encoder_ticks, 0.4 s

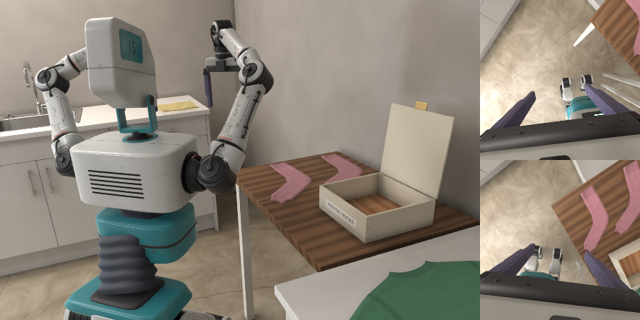R joints 138 14 -104 56 -50 115 -135, 456 -120 1135, 0 0 -100, 0 -100 0, 128. L joints 150 35 -100 88 -40 115 -120, 327 179 1142, 0 0 -100, 0 -100 0, 128. Torso joints 205. Base. Camera -792 -632 1403, 88 34 -34, 34 -94 -6
3621,2210,870,2681,1482,3358,512,128,3759,2444,906,3047,1598,3358,686,128,205,0,0,2048

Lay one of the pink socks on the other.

3621,2212,870,2682,1482,3359,511,128,3759,2443,905,3047,1598,3358,686,128,205,74,-9,1889
